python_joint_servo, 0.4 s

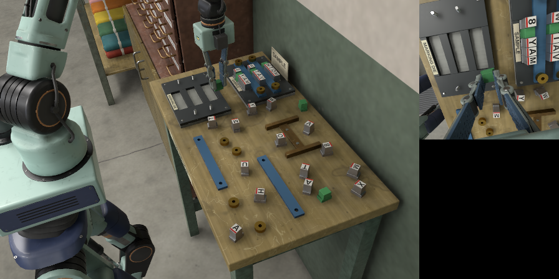R joints -43 38 -21 100 18 46 98, 480 229 948, -1 0 -100, 100 9 -1, 20. Torso joints 408. Base. Camera 182 -706 1622, 19 71 -68, 94 -34 -9
arm.servo_j([-0.752, 0.659, -0.374, 1.743, 0.316, 0.810, 1.703])
arm.gripper.move(0.020)
torso.move(0.408)
base.move(0.000, 0.000, 0.000)

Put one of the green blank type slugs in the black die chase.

arm.servo_j([-0.870, 0.728, -0.376, 1.654, 0.350, 0.832, 1.914])
arm.gripper.move(0.015)
